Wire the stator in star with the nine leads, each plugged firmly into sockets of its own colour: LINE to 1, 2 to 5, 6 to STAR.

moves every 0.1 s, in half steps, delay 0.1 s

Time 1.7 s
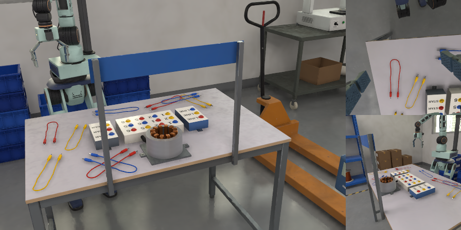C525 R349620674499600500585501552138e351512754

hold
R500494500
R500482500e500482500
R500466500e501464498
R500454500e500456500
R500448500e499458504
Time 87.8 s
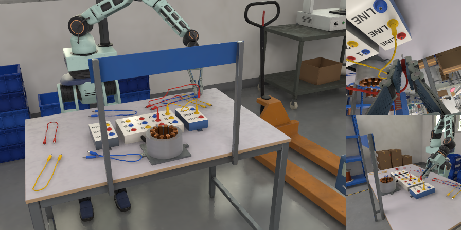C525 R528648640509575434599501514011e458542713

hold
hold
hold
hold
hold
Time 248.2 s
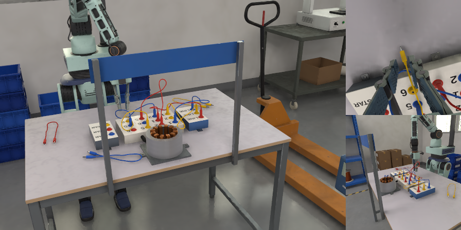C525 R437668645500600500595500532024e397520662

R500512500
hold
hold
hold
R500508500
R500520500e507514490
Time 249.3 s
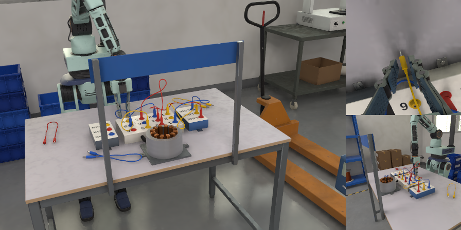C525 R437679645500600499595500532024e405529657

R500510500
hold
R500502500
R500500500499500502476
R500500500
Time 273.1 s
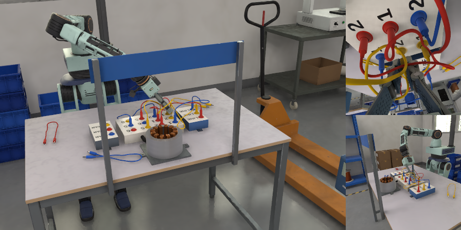C525 R492666628555582517470500595011e378568636

R500506500
hold
hold
R500508500
R500516500
R498522499
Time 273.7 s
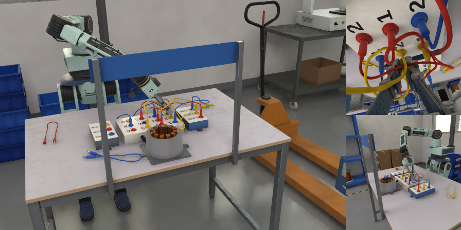C525 R492668628555582517470500595011e378570635

R498524499e499520497
R498524499
R498524499
R498518499
R498514499
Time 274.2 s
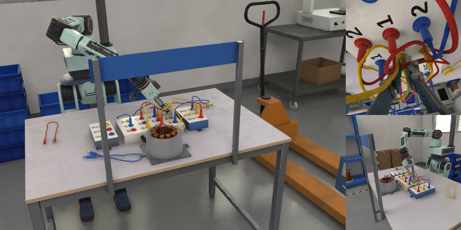C525 R492670628556581517470500595011e378573635

R500504500
R500494500
R500492500
hold
hold
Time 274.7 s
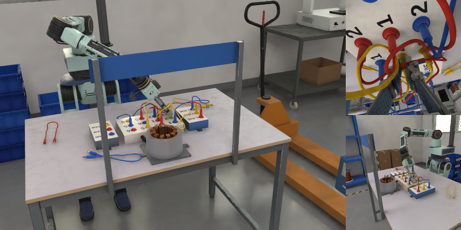C525 R492670628554582517470500595011e379571635

R500496500
R500498500499500497510
R498500499499500497509
hold
hold
R500500500502500501504
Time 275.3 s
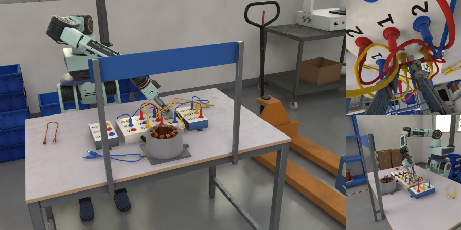C525 R492670628555582517470501595020e378571635

R494492499
R488482496
R477464492
R465444488
R455424487
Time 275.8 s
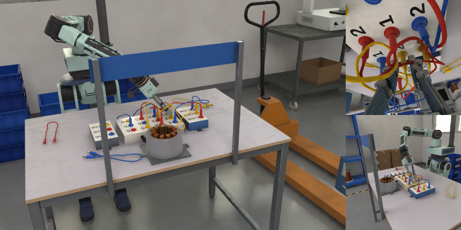C525 R488664627555582517470500595024e373566636

R449414486499502502506
R448416488498512504500e449430527
R450426491499522506500e459420535
R451438494501536512500
R450448496499548518500
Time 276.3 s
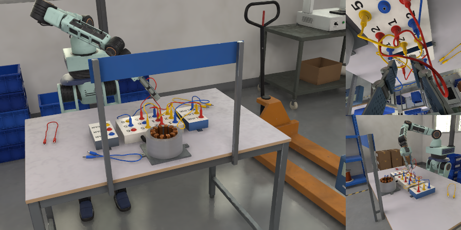C525 R474642623554584509483501599030e361543645

R454456498501550519500
R454460498503552520500
R453470495506554519500
R453480495506554519500
R453490495507554517500
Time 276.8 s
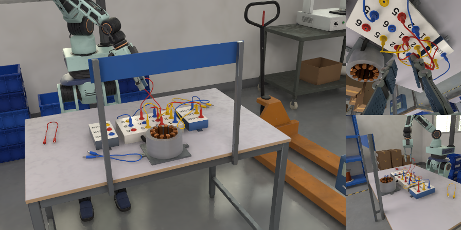C525 R461631622537592487532500595030e372515666

R454496493509554516500e538466539
R452500492512554516500
R455500491512554516500
R454500493513554514500
R454498493514554512500
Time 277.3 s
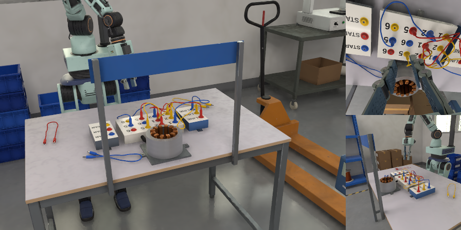C525 R448630621515597483575500566030e381508673

R451500490515554510500
R452500488516554509500
R451500490517554507500
R450500491518554505500e489512483
R451500490519554503500
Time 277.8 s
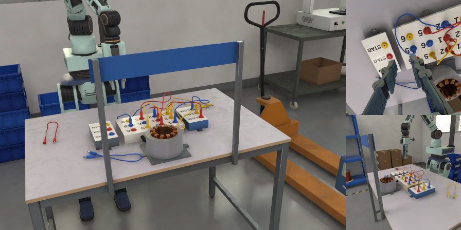C525 R435630618501600494598500519030e381510672

R451502490518552501500
R449502489519552499500
R448500490517554498500
R448500490516554495500
R448500490517552493500
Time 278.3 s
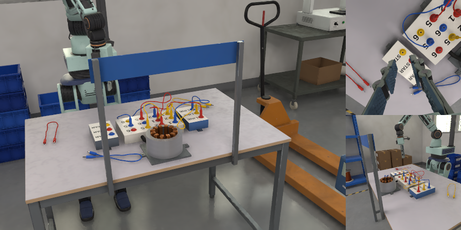C525 R420630615504599510595500468030e375512668

R447500489516554491500
R447502489515554490500
R446500491513554489500e453506502
R446500491513554489500
R446500494512554486500
